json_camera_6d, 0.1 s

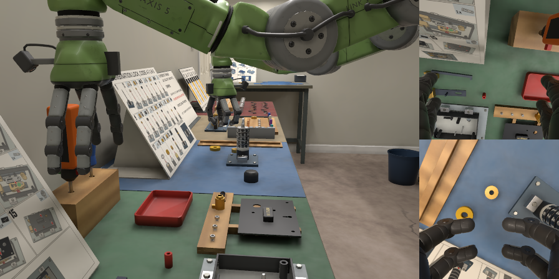R 42 -43 1134, 3 98 21, 46 18 -87, 30, tips 19 -23 131, 18 23 131, -18 23 131, -18 -23 131. L -169 13 514, 1 97 23, 4 -23 97, 126, tips 18 74 147, 18 -74 147, -18 -74 147, -18 74 147. Base. Camera 306, -1 -97 -23
{"right": {"position": [0.042, -0.043, 1.134], "rotation": [0.890, -0.121, 0.440, 0.456, 0.179, -0.872], "gripper": 0.030, "thumb": [0.019, -0.023, 0.131], "index": [0.018, 0.023, 0.131], "middle": [-0.018, 0.023, 0.131], "ring": [-0.018, -0.023, 0.131]}, "left": {"position": [-0.169, 0.013, 0.514], "rotation": [-0.999, -0.001, 0.039, 0.038, -0.227, 0.973], "gripper": 0.126, "thumb": [0.018, 0.074, 0.147], "index": [0.018, -0.074, 0.147], "middle": [-0.018, -0.074, 0.147], "ring": [-0.018, 0.074, 0.147]}, "base": [0.000, 0.000, 0.000]}

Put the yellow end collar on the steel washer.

{"right": {"position": [0.027, -0.017, 1.169], "rotation": [0.753, -0.161, 0.638, 0.657, 0.164, -0.735], "gripper": 0.030, "thumb": [0.019, -0.023, 0.131], "index": [0.018, 0.023, 0.131], "middle": [-0.018, 0.023, 0.131], "ring": [-0.018, -0.023, 0.131]}, "left": {"position": [-0.169, 0.013, 0.514], "rotation": [-0.999, 0.000, 0.039, 0.038, -0.228, 0.973], "gripper": 0.126, "thumb": [0.018, 0.074, 0.147], "index": [0.018, -0.074, 0.147], "middle": [-0.018, -0.074, 0.147], "ring": [-0.018, 0.074, 0.147]}, "base": [0.000, 0.000, 0.000]}
